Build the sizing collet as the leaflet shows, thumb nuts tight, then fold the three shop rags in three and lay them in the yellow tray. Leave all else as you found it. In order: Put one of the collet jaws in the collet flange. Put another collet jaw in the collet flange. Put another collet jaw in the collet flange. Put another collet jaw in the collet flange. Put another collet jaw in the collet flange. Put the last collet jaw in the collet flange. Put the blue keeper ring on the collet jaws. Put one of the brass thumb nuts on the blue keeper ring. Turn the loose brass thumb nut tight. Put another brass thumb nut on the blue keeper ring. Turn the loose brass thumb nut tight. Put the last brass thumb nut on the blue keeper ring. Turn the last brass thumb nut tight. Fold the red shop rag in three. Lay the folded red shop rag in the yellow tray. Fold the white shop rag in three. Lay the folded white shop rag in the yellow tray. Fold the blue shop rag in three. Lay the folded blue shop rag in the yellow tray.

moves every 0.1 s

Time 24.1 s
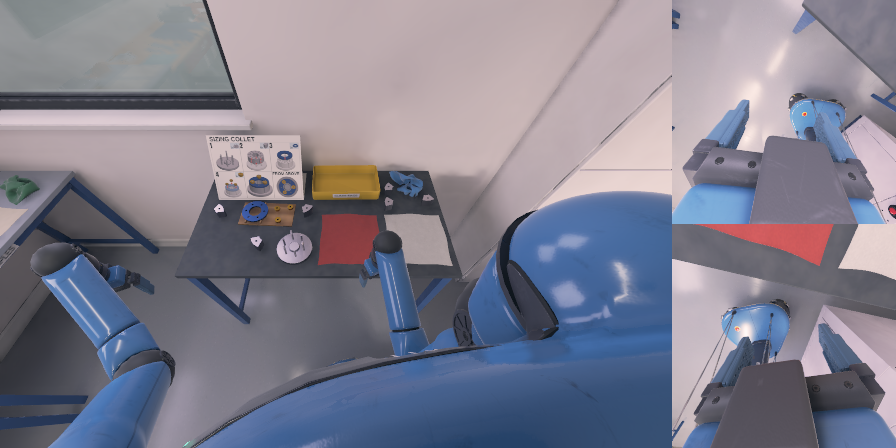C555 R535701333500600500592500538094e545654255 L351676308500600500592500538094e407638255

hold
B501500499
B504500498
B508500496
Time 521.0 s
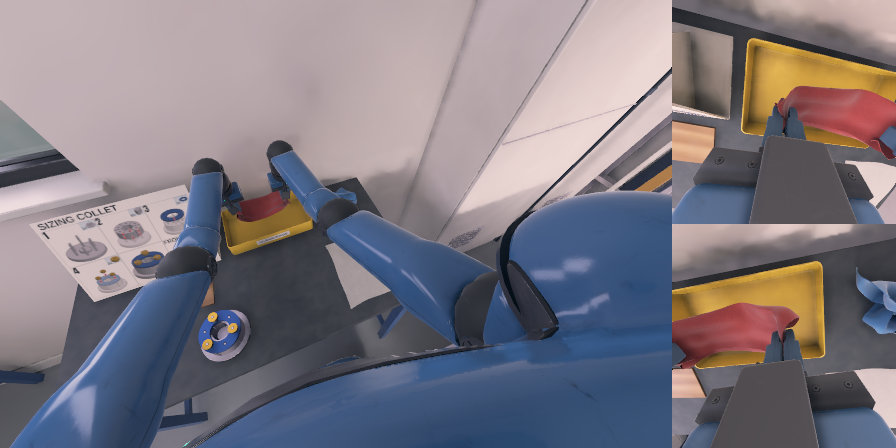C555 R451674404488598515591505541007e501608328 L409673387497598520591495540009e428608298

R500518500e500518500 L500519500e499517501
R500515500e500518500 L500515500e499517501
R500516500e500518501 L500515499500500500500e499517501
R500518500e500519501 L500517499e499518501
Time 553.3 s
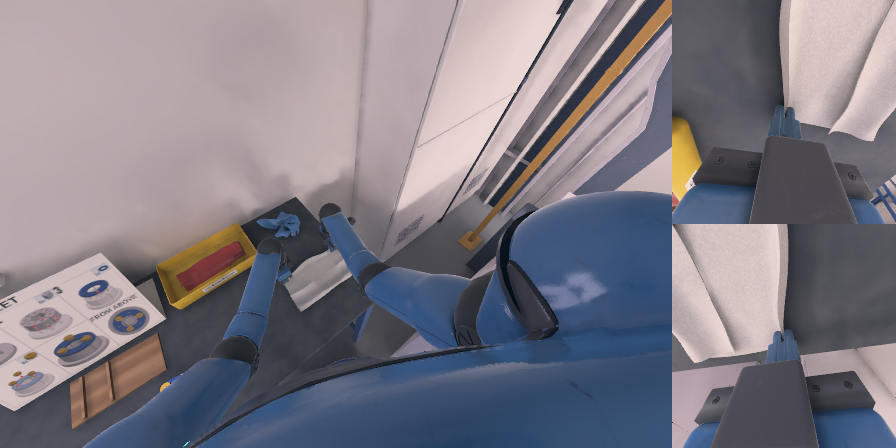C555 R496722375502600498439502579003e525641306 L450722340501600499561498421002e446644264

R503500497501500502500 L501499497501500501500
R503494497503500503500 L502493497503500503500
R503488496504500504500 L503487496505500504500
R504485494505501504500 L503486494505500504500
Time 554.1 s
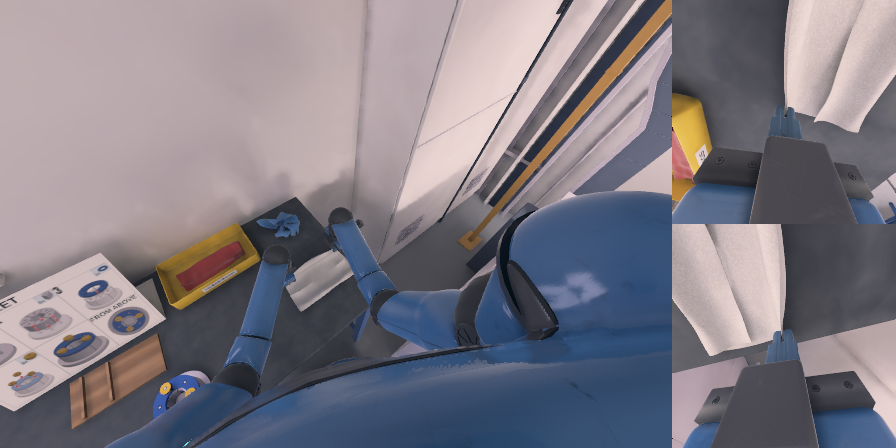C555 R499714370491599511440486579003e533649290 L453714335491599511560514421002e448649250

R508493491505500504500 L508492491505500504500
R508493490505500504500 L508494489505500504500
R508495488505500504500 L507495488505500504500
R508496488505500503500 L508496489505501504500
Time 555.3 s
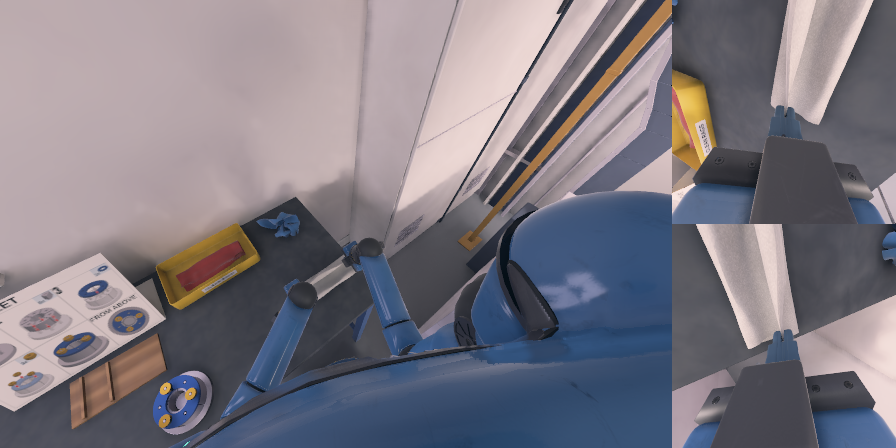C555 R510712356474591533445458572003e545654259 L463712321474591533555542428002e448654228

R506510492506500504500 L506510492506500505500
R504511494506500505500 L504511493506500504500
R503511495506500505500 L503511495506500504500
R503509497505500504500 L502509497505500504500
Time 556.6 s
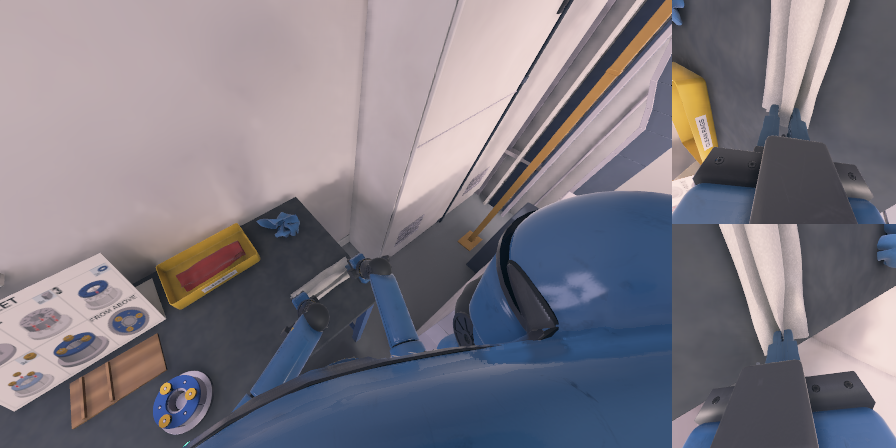C555 R512719353466583544450444566003e547653250 L466718318466583544550555434017e447654224

hold
hold
R501501498
hold
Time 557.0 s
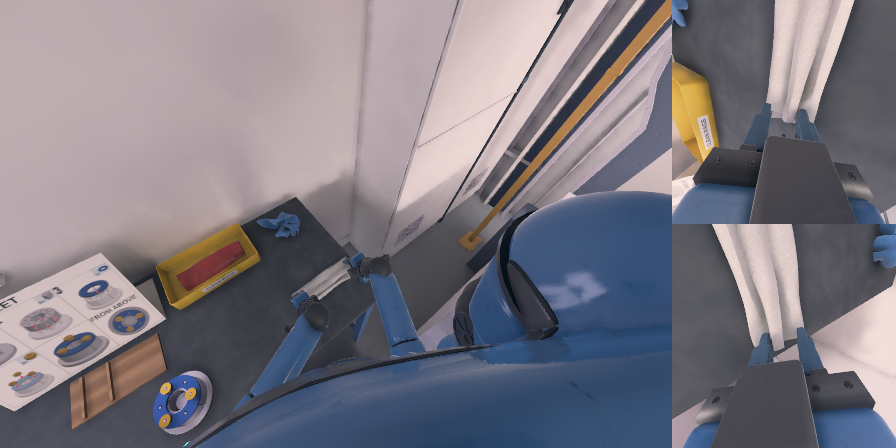C555 R512718353466583545450444566037e547654250 L466718318466583544550556434037e447654224

hold
R501503498 L500502498
R500502498 L499502499
R500501499 L498501500
R499500501 L497499501
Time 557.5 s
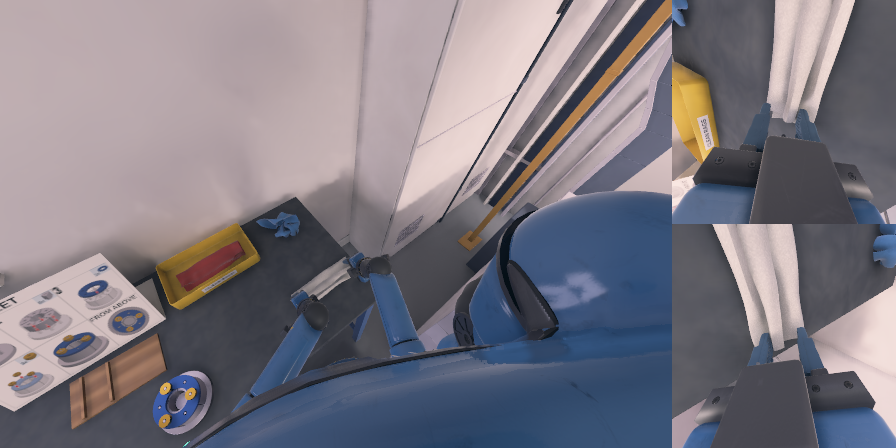C555 R512717353466583544450444566037e547654250 L465717318466583544551555434038e447654224

R498499503 L497498503
R497497503 L497497504
R497497503 L497497504
R497497503 L498497503
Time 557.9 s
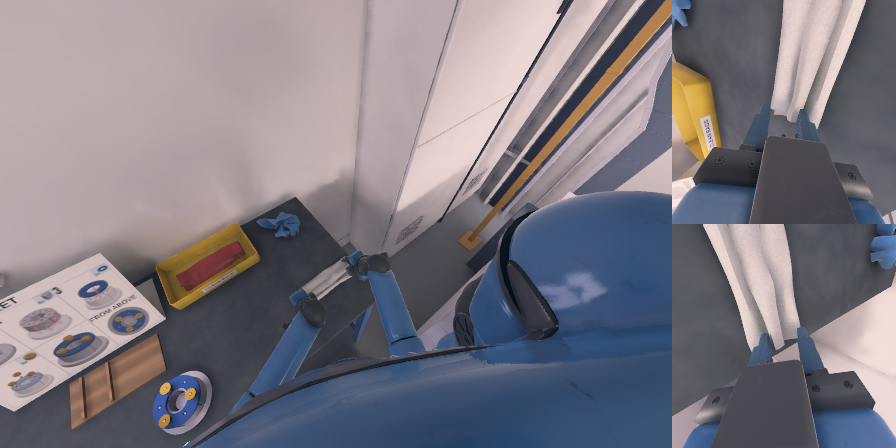C555 R511716355466583544450444566038e547654251 L464716320466583544551555434038e447654224

R498497503 L498497502
R499498502 L499498502
L500499501
hold
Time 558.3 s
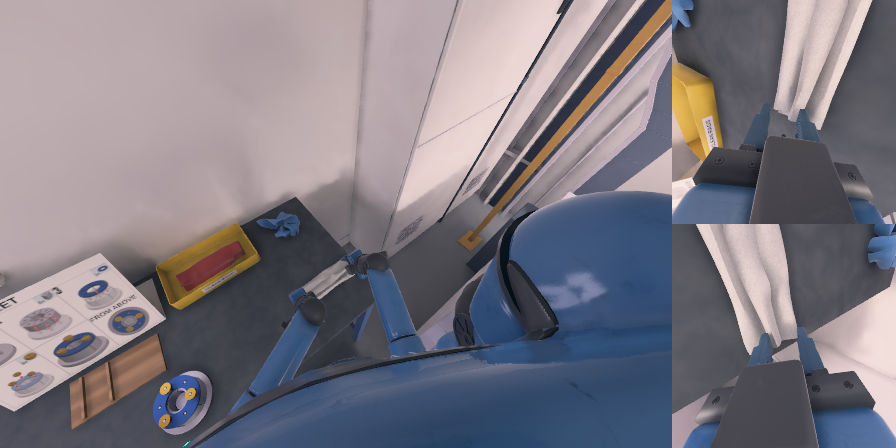C555 R510716355466583544450444566038e546654252 L464716320466583544550555434038e447654225

hold
R500499500498500499512 L500500500499500499512
R501499499496500497500 L501500499496500497500
R501500498493500494500 L501499498493500494500
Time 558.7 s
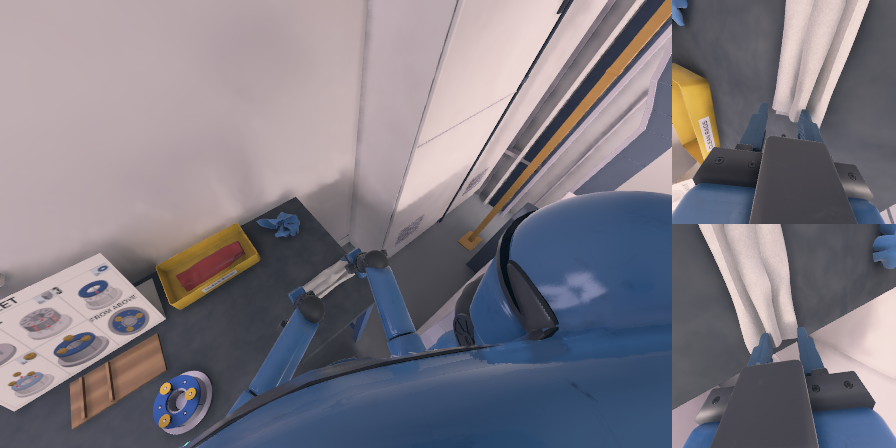C555 R510716355469586540448449569038e546654254 L464716320469586540552551431050e447654225

R502500498490500492500 L502499498490500492500
R502499498488500491500 L503499498488500491500
R502499497488500490500 L502499498488500490500
R502500497488500490500 L502500497488500491500
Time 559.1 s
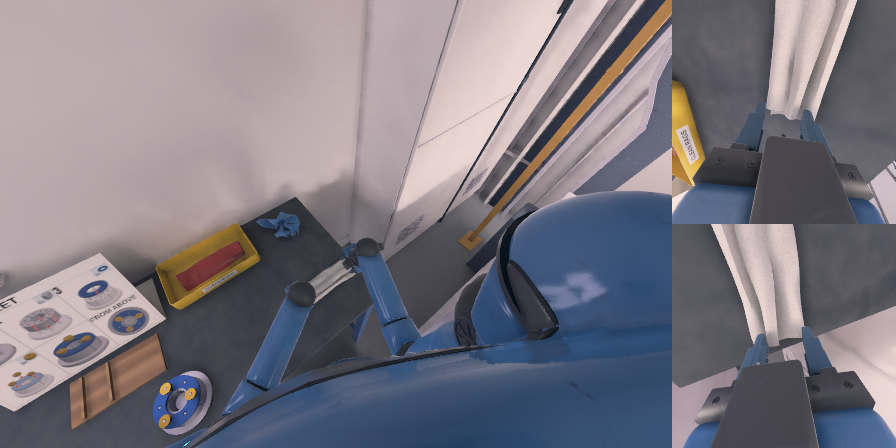C555 R511715354480594526443467575050e544654262 L465715319480595526557533425050e448654229

R502500497488500491500 L502500497488500491500
R502500498488500491500 L502500497488500491500
R502500498488500491500 L502501497488500491500
R502500498488500491500 L502500498488500491500
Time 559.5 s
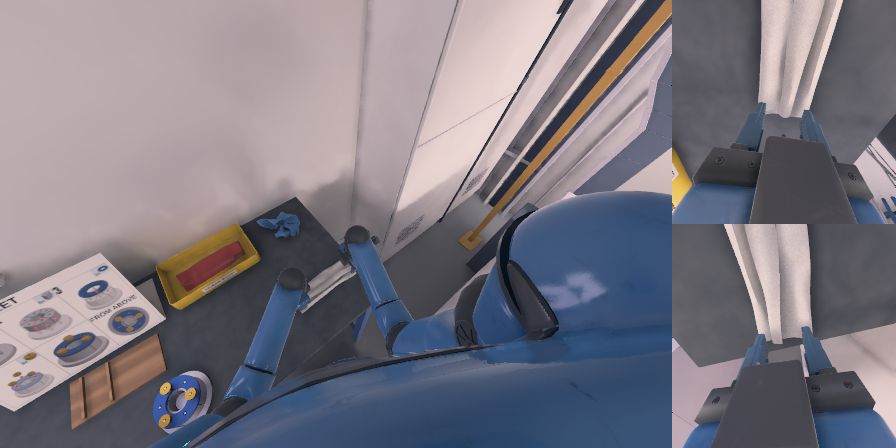C555 R512716353495600506440492579050e541654272 L466716318496600506560507421050e449653236

R501500497488500491500 L502500498489500492500
R501500498491500493500 L502500498492500494500
R501499499495500496500 L501500499495500496500
hold
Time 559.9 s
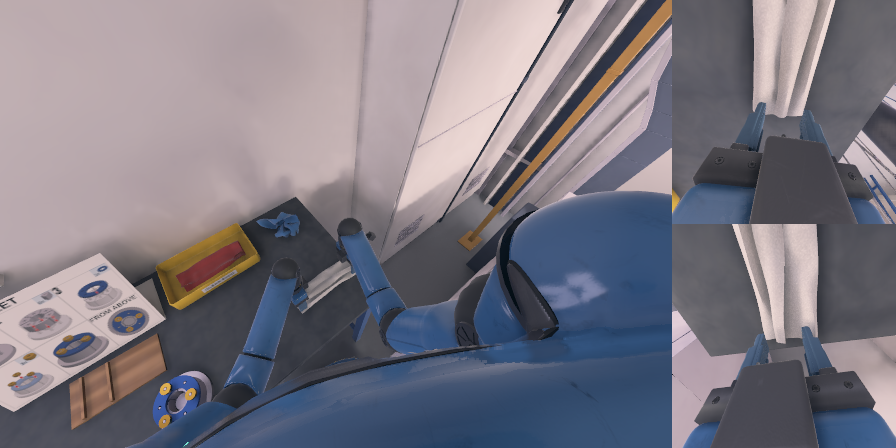C555 R513716352504600494440507579050e538652280 L467716317504600495560493421050e449652241

L501499499
L501499499500500500500
hold
R500500500499500500500
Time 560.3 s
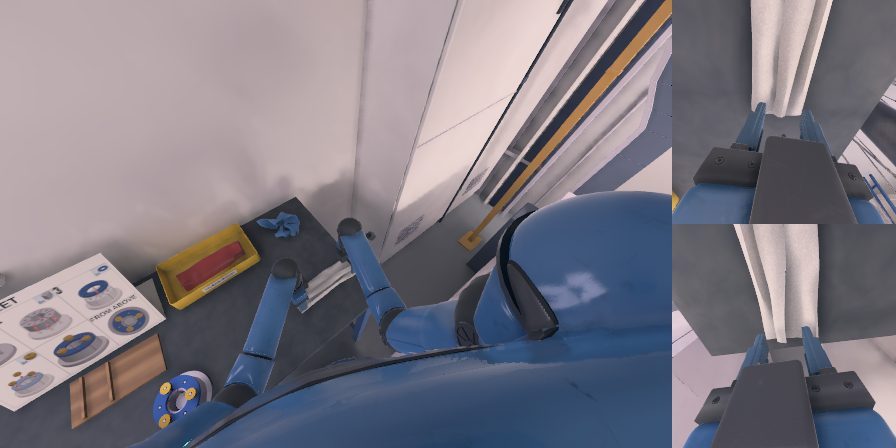C555 R513716352504600494440507579050e538652280 L467716317504600495560493421050e449652242

R500501500 L500501500499500500500
R500502499499500499500 L500503499498500499500
R502504497497500497500 L502504498497500497500
R503505496495500497500 L503505497496500496500
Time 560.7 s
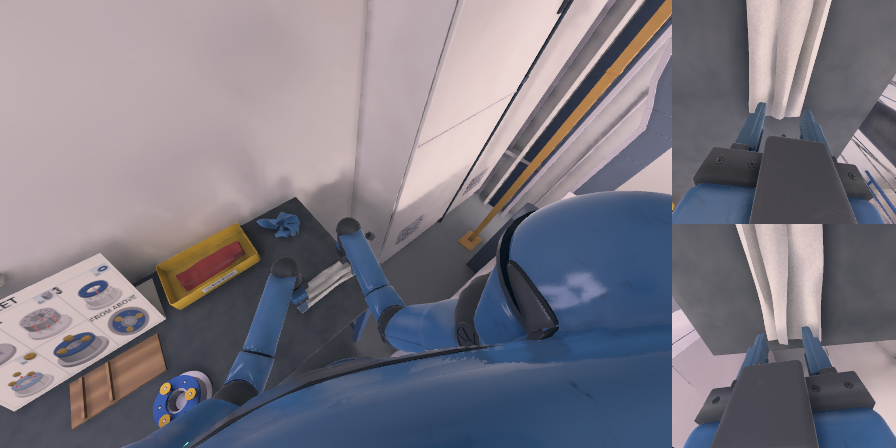C555 R513717351507599491440512579050e537652282 L467717317507599491560488421050e449651243

R503504495496500498500 L503504496496500497500
R503503494498500498500 L504503495
R504502494 L505502495499500500500
R505501494 L504501494
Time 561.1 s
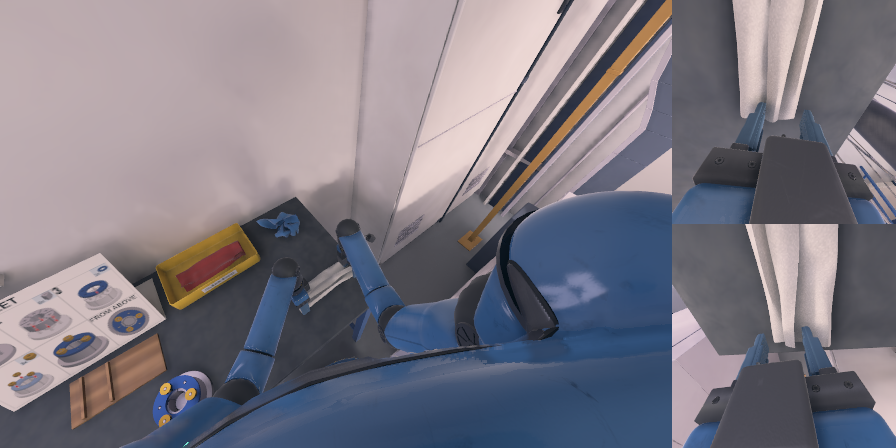C555 R515718349509599488440515579050e537652282 L469718315509599488560485421050e449651244

R505500494 L504500493
R504500494 L504500493
R504500494501500501500 L504499494501500500500
R504499495 L504499495
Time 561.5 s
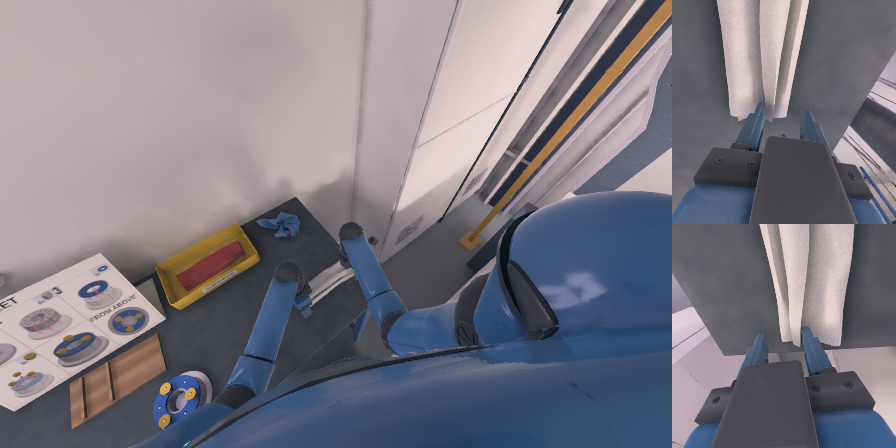C555 R516718347509599488440514579050e538653278 L471718312509599488560485421050e449652241

R504499495501500501500 L504500495501500501500
R504499495501500501500 L504500495502500501500
R505499494501500501500 L505499494502500501500
R504500494502500501500 L505499495501500501500
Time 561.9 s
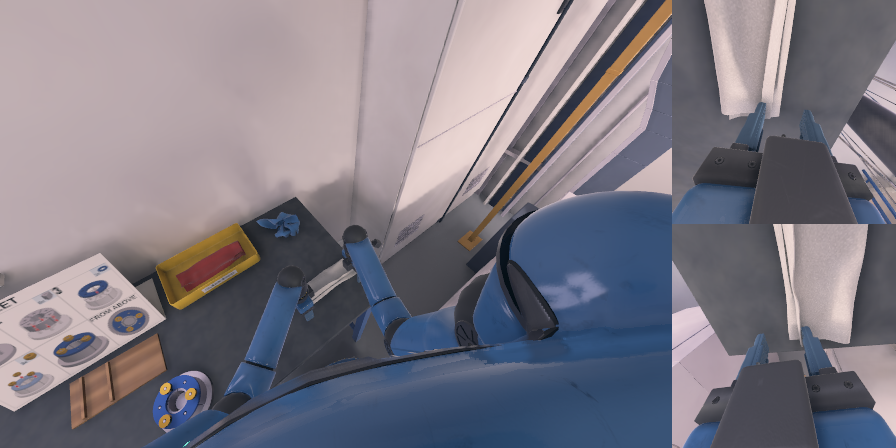C555 R518718344507599490440512579050e540653275 L473718310507599491560488421050e449653238

R502500496 L503500496
R502500498 L501500497501500501500
R501500499
L500500501500500500500
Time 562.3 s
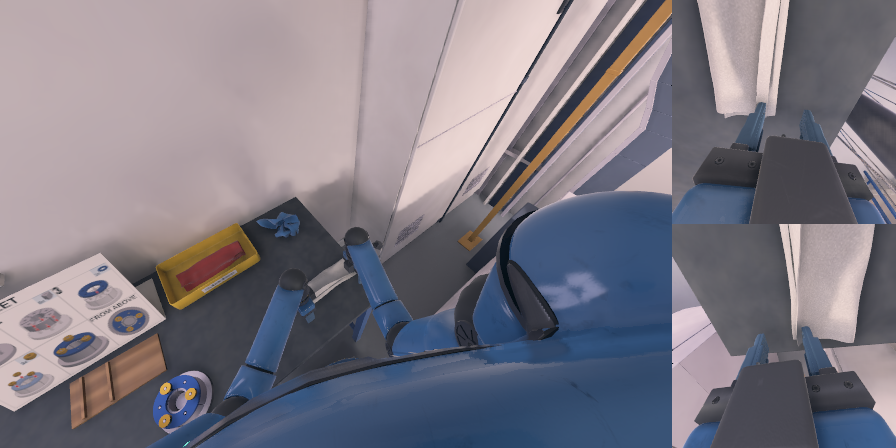C555 R519718343507599491440511579050e541654273 L473718308506599492560490421050e449653236

hold
hold
R501500499 L501499499
R501500498500500501500 L502500498
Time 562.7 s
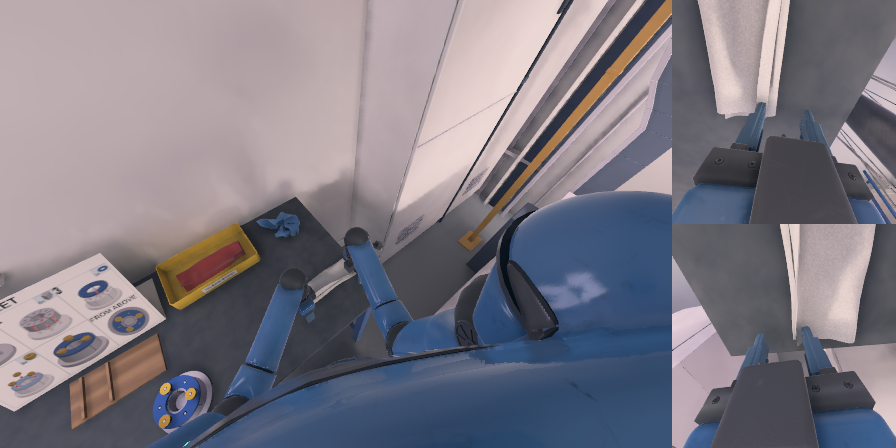C555 R519718343506599491440511579050e541654272 L474718308506599491560489421050e449653237

R502500497501499501500 L503500496501500500500
R504500496 L504500494
R504499495501500501500 L504500494501500501500
R504500494 L504501494
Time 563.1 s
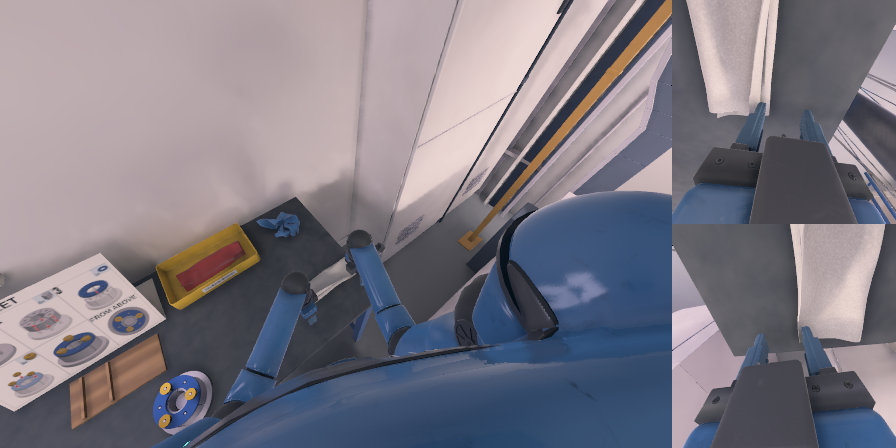C555 R521718341505600493439509579050e542654270 L475718306505600493560491421050e449653234

R504501494502500501500 L504501494501500501500
R504500496502500501500 L504500495502500501500
R504500495501500501500 L504500495
R504500495502500501500 L504501494501500501500
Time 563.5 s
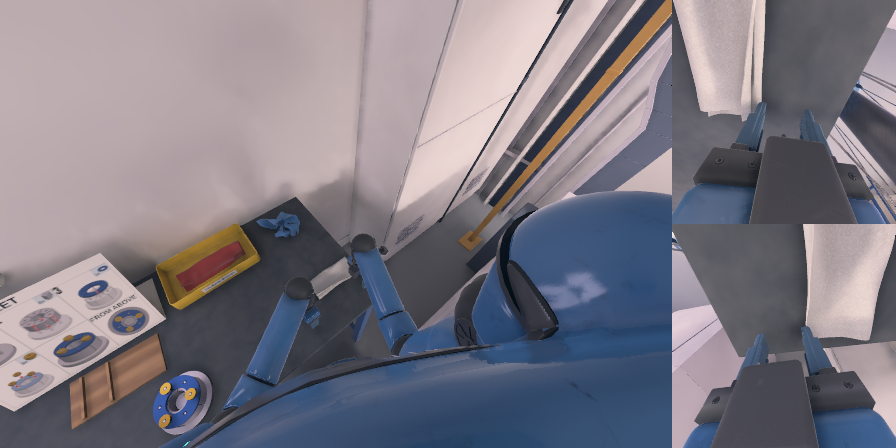C555 R523718339503600495439506579050e543654266 L477719304504600495561494421050e449654232

R504499495502500501500 L504499495502500502500
R504498495502500502500 L504497495502500502500
R503497496502500502500 L504497496502500501500
R503496496502500501500 L503496496502500501500
